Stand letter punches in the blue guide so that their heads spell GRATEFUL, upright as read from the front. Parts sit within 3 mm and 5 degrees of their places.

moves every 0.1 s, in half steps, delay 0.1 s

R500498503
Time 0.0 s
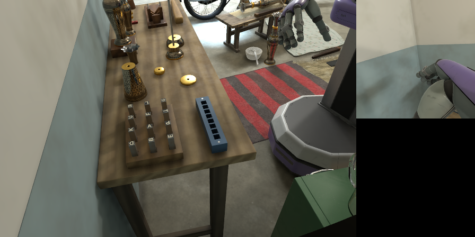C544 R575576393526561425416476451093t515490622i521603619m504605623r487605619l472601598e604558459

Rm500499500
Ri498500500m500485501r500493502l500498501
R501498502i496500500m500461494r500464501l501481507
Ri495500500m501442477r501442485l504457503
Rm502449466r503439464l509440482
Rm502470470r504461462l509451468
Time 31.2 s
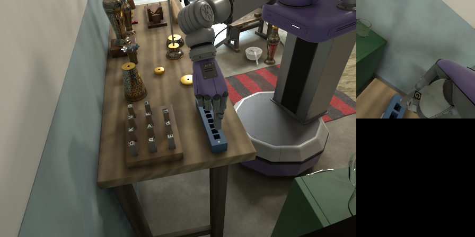C544 R517611370507600502515500401000t515538622i516563622m507533571r492529564l482531557e522563416

R501522502
R500508503
hold
hold
Rt504522490i502483496m500500499
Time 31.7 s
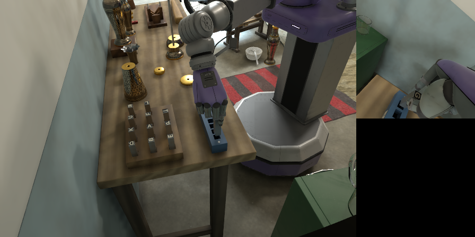C544 R517615370507600501515500401000t515538622i516563622m507533571r492529564l482531557e522566416

hold
R503500503500502500500
R501504502500504503500
R501504502500506503500
R503504500500506503500
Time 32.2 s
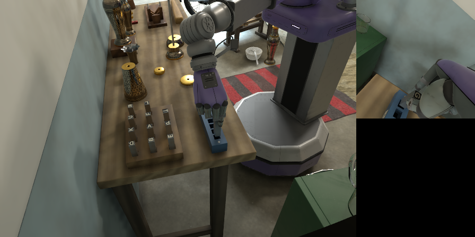C544 R517616370506600501512501401000t515538622i516563622m507533570r492529564l482531557e523567416

R501506502
R500508503
R500508503
R501506502
R501506502
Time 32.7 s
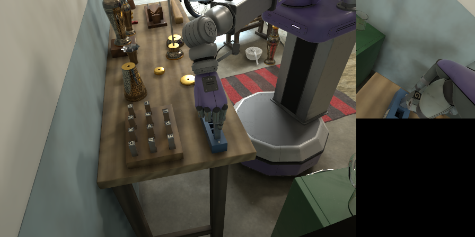C544 R517619370505600501511501401000t515538622i516563622m507533570r492529564l482531557e524569416

R500508503
R500508503
R500506503
R503506503
R503508503
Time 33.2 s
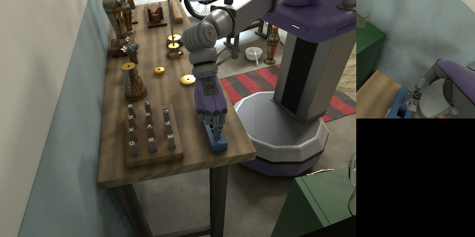C544 R517622370505600501511501401000t515538622i516563622m507533570r492529564l482531557e524571416

R501508502
R500506503
R500502503t503523489
hold
hold
R500500503t501512495i501492498r500500499
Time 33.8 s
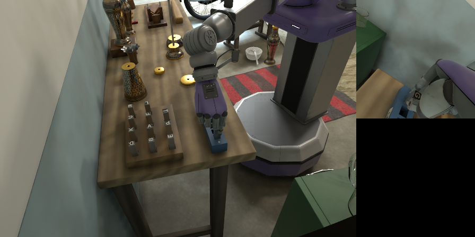C544 R517624370505600501511501401000t515539622i516564622m507533570r492529564l482531557e524573416

Rt501500500i500499500r500500499l500500499
R501498502t500499500i500499500r499500500l499500500
Rt500498500i500499500r499500500l500500501
R502496499t500499500i500499500r500500501l501500501
R502494499t500499500i500501500r501500500l501500500
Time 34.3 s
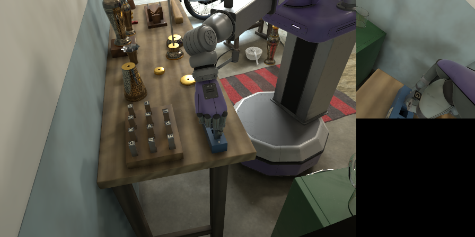C544 R517624370505600501511501401000t515536622i515565623m507533570r491529564l481530557e524573416

R502486499t501495500i500505501m500500501r500500501l501500501
R500474500t501488499i500508500m500502505r500500503l500501504
R497460503t500490499i500505500m500501510r499502510l500500506
R491452508500500503500t500494500i500501500m499502512l500501510
R473462515500500506500i500498500l501501505
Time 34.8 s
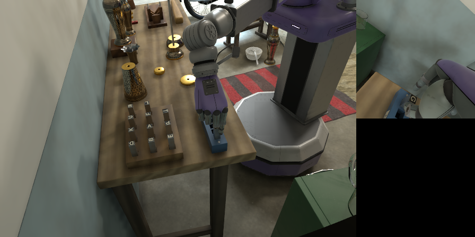C544 R517617369505600501511501401012t515526622i515572623m507534577r491529571l482531561e523566416

R454478523498498510500t500501500i500498500m500501503r500501505l500502507
R429490534497498515500m500501503r500501503l500501504
R411496544497498521500m500501503l500501504
R403498546497498524500m500501504r500500501
R401498548497496524500
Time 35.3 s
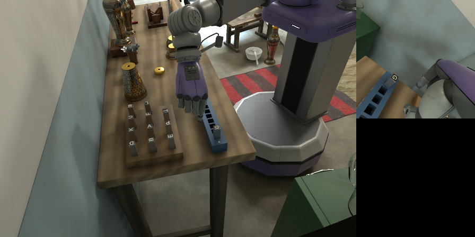C544 R499614377491600499512500401012t516526622i515569623m506536585r491531578l482532569e512564424

R400498549497496524500l500500501
R398498550497498524500l500500501
R398502550497498524500
R401508548495498522500
R411518544497498521500
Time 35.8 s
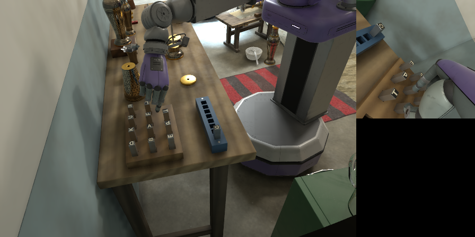C544 R470614390470595496515500401012t516526622i515569623m506536587r491531579l482532570e495566436

R425524538497498518500
R445518528496498514500
R466506519498500510500
R487500509
R498498504
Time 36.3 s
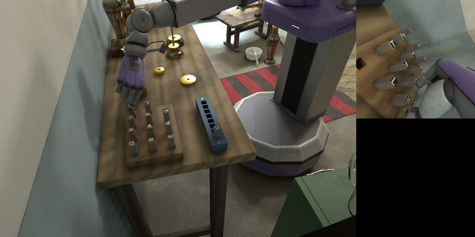C544 R453619397458591493517500401012t516526622i515569623m506536587r491531579l482532570e487571442

hold
hold
R501508502t499503500i500495499
R501518502t499504500i500493499
R501524502t500504500i500495499
R501522502t500504500i500499500
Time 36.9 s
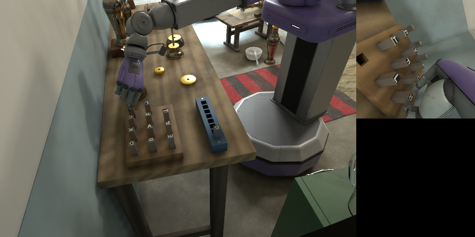C544 R453622397458591493516500401006t515529622i515564622m506536587r491531579l482532570e487575442

R503512503t500504500
R503502503t500504500i500501500
Rt500504500i500499500
Rt500504500
Rt500504500i500500501
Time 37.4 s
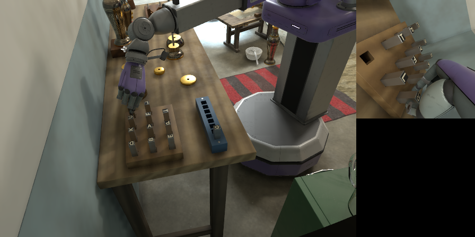C544 R453624398458591493516500401001t515534622i515564622m506536587r491531579l482532570e487576442

Rt500500499i500502500
Rt501506498i501494499m500500498r500500498l501500499
R500498503t502514494i502486497m500498496r500499496l501499496
Rt502518492i503481495m500498496l502499496
Rm500498496r500499496l502499496
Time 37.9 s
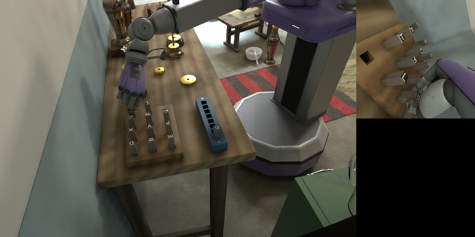C544 R453625398458591493516500401000t515537621i516563622m507535584r491531577l482532568e487576442

Rt502518493i503481495m500498496r500499496l502500496
Rm500498496r500499496l501499496
Rm500499496r500499496l501499496
R501496502t502520492i502484495m500499496r500499496l500499496
R501488502m500499496r500499496
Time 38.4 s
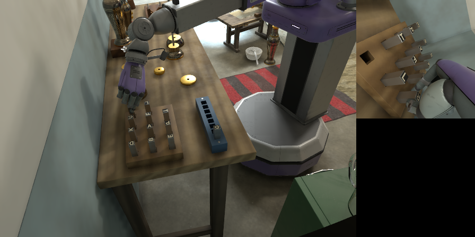C544 R453624398458591493516500401000t515536622i516561622m507533578r492529572l484530561e487576442

R501474502t503520491m500499496r500499496
R500452503m500499496r500499496l500501498
R500436503
R501432502m500500497r500500496
R506436500500496500500
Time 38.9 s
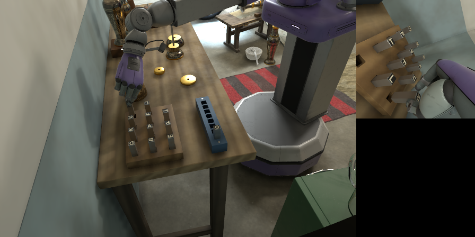C544 R453614398458591493516500401000t515536622i516561622m507531573r492528567l483531557e487566442

R520456496500486500500
R539474490500472500500m500501498r500501497
R564488482500454500500
R583494477500440500500
R596498471499428498500
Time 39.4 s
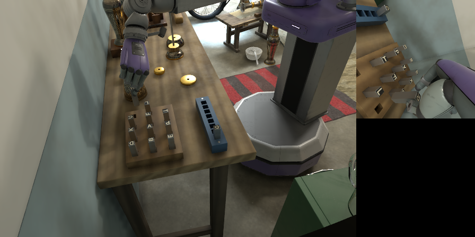C544 R464606394461590483542501409000t515536622i516561622m507532570r492529565l483531556e490560440

R603498467499422498500
R603498467500422500500
R605500466502420499500
R605506466500420497500
R602518465500422497500
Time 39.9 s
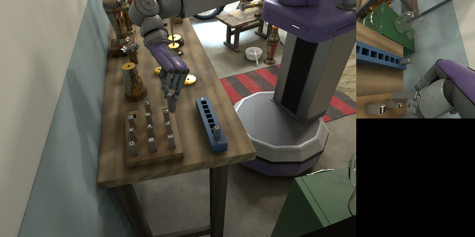C544 R493606383482590461592501460000t515536622i516561622m507533570r492529564l483531556e495561425

R593534467500428497500
R580544471500438497500
R557534480502456499500
R536520490502474499500
R516508497500488500500
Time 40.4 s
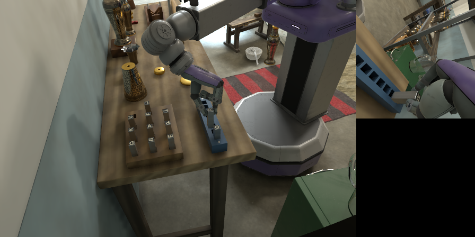C544 R514615375505591458599500513000t515536622i516561622m507533570r492529564l483531556e502569407

R506500500
hold
hold
hold
R500502503499504498500
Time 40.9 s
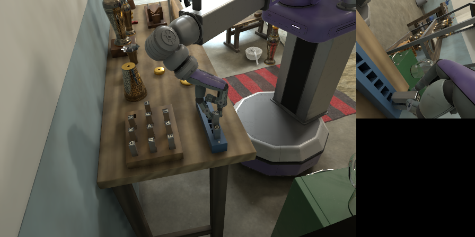C544 R515616375507591458599500516000t515536622i516561622m507533570r492529564l483531556e502569407

R500506503499506498500
R500508503
R500508503500502500500
R500508503
R501508502
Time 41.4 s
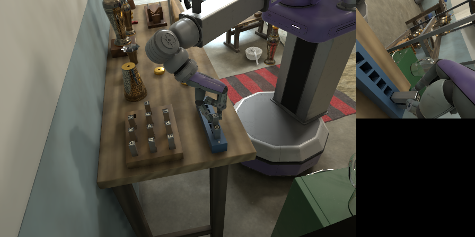C544 R515619375506590458599500513000t515536622i516561622m507533570r492529564l483531556e502572408

R501508502
R501506504
R501506504
R501506502t503521491i502485496
R501508502
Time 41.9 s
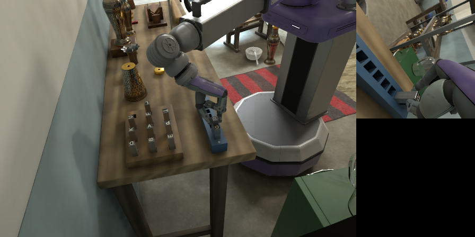C544 R515622375506590458599500513000t515536622i516561622m507533570r492529564l483531556e502574408

R500508503
R500508503
R500506503
R503502503
hold
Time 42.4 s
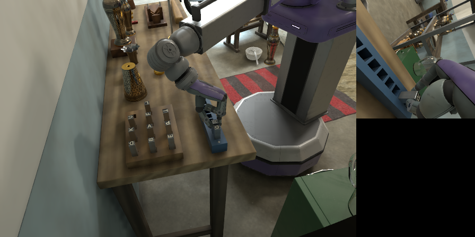C544 R515624375506590458599500513000t515536622i516561622m507533570r492529564l483531556e502576408

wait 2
R500500503t502511496i501493498r500500499
Rt499500500i500499500r500500499l500500499
Rt500499500i500499500r499500500l500500499
R501498502t500499500i500499500r499500500l500500501
R501496502t501499500i500501500r500500501l500500501
R501492502r501500500
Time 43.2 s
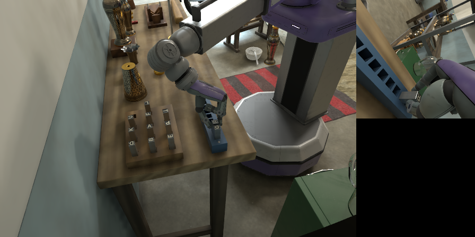C544 R515625375506590458599500513000t514534622i516563622m507533570r491529565l483531556e502577408

R501486502t500495500i499505501m500500501
R500476503t500491500i499507501m500502505r500501506l500500505
R500462503500502500500t500493500i499505501m500502510r499501507l500500509
R497452503500506500500i500502500m500500510r499501505
R484460503498516501500m500502509r500501503l500500506
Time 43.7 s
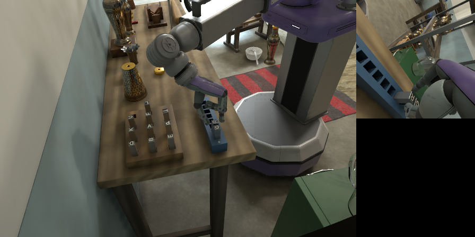C544 R515618375505591458599500512011t515526622i515569623m507534577r492529571l483531562e502570408

R470476502498530501500m500502504r500501503l500500505
R456488501500548500500m500501503r500501503
R443494501499562498500m499501503r499501503
R435498501497570500500r499501503l500501502
R430498502498574501500m500501503
